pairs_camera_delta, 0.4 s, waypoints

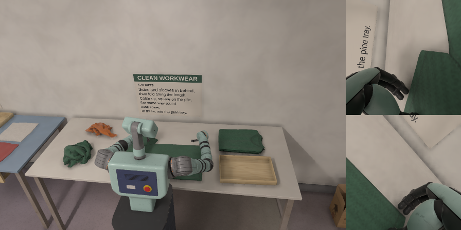R 237 252 2195, 6 83 55, 16 -55 82, 34, tips 13 16 104, 18 63 105, 3 63 105. L -201 186 2343, -27 54 80, -72 44 -53, 34, tips 13 -16 104, 18 -63 105, 3 -63 105. Base. Camera 1449, -6 -83 -55

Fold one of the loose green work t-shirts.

R: position x=+0 y=+4 z=+2 grip=-1 thumb thumb_x=+0 thumb_y=-1 thumb_z=+0 index index_x=+0 index_y=+0 index_z=+0 | L: position x=+1 y=+3 z=+2 grip=+1 thumb thumb_x=+0 thumb_y=+0 thumb_z=+0 index index_x=+0 index_y=+0 index_z=+0 | base forward=+0 left=+0 turn_left=+0.0
